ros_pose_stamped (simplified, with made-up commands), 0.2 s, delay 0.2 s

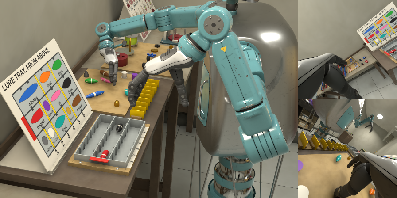R 470 -376 37, -6 28 -96, -20 94 29, 48, tips 16 3 125, 15 90 125, 6 44 74. L 309 475 389, 0 0 -100, -100 0 0, 96, tips 15 12 123, 21 -106 124, 4 -106 125. Base. Camera 352 1483 900, -2 -89 -45, -100 -1 5
right_pose: {position: {x: 0.4695, y: -0.3760, z: 0.0366}, orientation: {x: 0.105, y: -0.984, z: -0.145, w: 0.015}}
right_gripper: {position: 0.0485}
right_thumb: {thumb_x: 0.0159, thumb_y: 0.0033, thumb_z: 0.1247}
right_index: {index_x: 0.0154, index_y: 0.0898, index_z: 0.1253}
right_middle: {middle_x: 0.0061, middle_y: 0.0437, middle_z: 0.0740}
left_pose: {position: {x: 0.3086, y: 0.4755, z: 0.3888}, orientation: {x: 0.706, y: -0.708, z: 0.001, w: 0.000}}
left_gripper: {position: 0.0960}
left_thumb: {thumb_x: 0.0151, thumb_y: 0.0120, thumb_z: 0.1231}
left_index: {index_x: 0.0212, index_y: -0.1057, index_z: 0.1242}
left_middle: {middle_x: 0.0041, middle_y: -0.1062, middle_z: 0.1253}
base: {forward: 0.0000, left: 0.0000, turn_left: 0.000}

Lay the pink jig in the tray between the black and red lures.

right_pose: {position: {x: 0.4860, y: -0.3631, z: 0.0425}, orientation: {x: 0.106, y: -0.985, z: -0.139, w: 0.012}}
right_gripper: {position: 0.0484}
right_thumb: {thumb_x: 0.0149, thumb_y: 0.0033, thumb_z: 0.1237}
right_index: {index_x: 0.0154, index_y: 0.0900, index_z: 0.1253}
right_middle: {middle_x: 0.0061, middle_y: 0.0437, middle_z: 0.0741}
left_pose: {position: {x: 0.3087, y: 0.4753, z: 0.3888}, orientation: {x: 0.706, y: -0.708, z: 0.001, w: 0.000}}
base: {forward: 0.0001, left: -0.0002, turn_left: 0.000}
